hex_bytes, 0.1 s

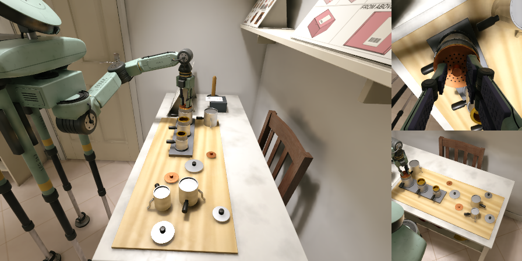R -46 433 1012, 0 100 0, 88 0 -48, 28. Base. Camera 584, 1 52 86, 100 -3 0

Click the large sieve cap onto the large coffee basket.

7DD8147AF800800800C53800800800
